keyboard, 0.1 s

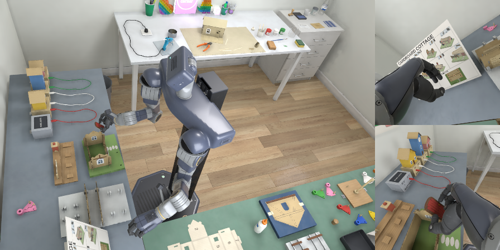R -279 1242 1025, -58 77 -24, -31 6 95, 22, tips 17 21 107, 17 71 108, 6 44 66, -10 42 59, -22 41 54. L -16 1216 461, -30 94 -16, 82 34 45, 18, tips 15 -30 125, 23 -63 125, 6 -63 126, -9 -40 65, -22 -39 60. Base. Camera 2147, 13 74 66, 99 -17 0

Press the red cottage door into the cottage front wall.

R> d11 f11 s4 k1 q1 j4 x15
